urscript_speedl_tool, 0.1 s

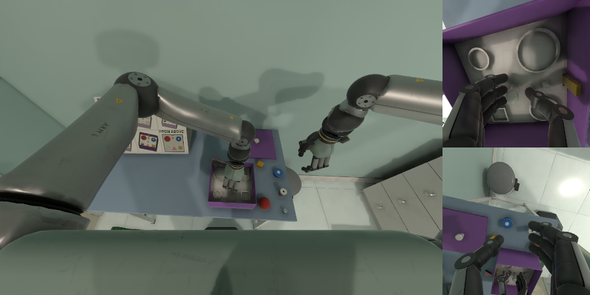R 333 526 293, 1 100 -1, 25 -1 -97, 42, tips 0 -30 145, 23 29 147, 0 29 147, -23 29 146. L 50 658 253, -4 99 -11, 32 12 94, 30, tips 0 24 145, 23 -23 146, 0 -23 147, -23 -23 147. Base. Head 0 56. Camera 1502, 0 83 56, 100 0 0

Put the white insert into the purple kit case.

speedl(in_tool([-0.035, 0.034, 0.000, 0.00, 0.00, -0.61]), a=5) # right
rq_move(171) # right
set_thumb([0.000, 0.000, 0.000]) # right
set_index([0.000, 0.000, 0.000]) # right
set_middle([0.000, 0.000, 0.000]) # right
set_ring([0.000, 0.000, 0.000]) # right
speedl(in_tool([0.001, -0.009, -0.078, 0.00, 0.00, 0.00]), a=5) # left
rq_move(194) # left
set_thumb([0.000, 0.000, 0.000]) # left
set_index([0.000, 0.000, 0.000]) # left
set_middle([0.000, 0.000, 0.000]) # left
set_ring([0.000, 0.000, 0.000]) # left
set_base([0.000, 0.000, 0.00])
set_head([0.00, 0.00])
